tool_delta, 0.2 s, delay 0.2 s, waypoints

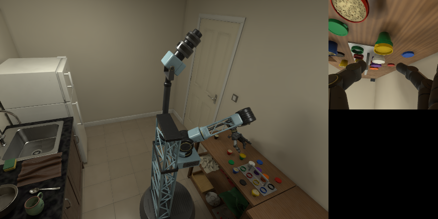R 873 1142 1170, 41 70 -58, 82 0 57, 65, tips 0 -49 176, 30 120 161, 0 39 177, -30 120 161. Base. Camera 1261, 4 53 85, 100 -7 0

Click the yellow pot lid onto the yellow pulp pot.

R503501502500488500504t500502500i500504496m500505501r500505496
